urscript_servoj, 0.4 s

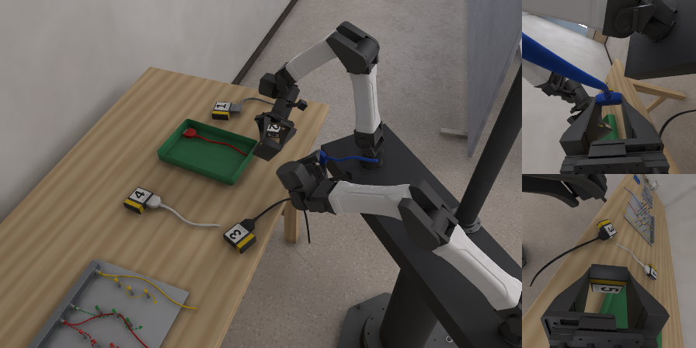R joints -54 12 122 47 33 49, 342 -418 150, 67 50 -55, 74 -41 54, 60. L joints 57 60 57 6 30 87, 247 -289 166, -49 -83 -28, -25 43 -87, 39. Camera 724 499 1096, -24 -64 -73, -92 39 -4
servoj([-0.9483, 0.2116, 2.1353, 0.8156, 0.5835, 0.8479]) # right
rq_move(52) # right
servoj([0.9869, 1.0430, 0.9993, 0.1037, 0.5305, 1.5098]) # left
rq_move(122) # left

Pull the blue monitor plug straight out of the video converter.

servoj([-0.7977, 0.3033, 1.9746, 0.8340, 0.6232, 0.4611]) # right
rq_move(86) # right
servoj([0.9589, 1.0297, 1.0237, 0.1473, 0.6214, 1.5603]) # left
rq_move(156) # left
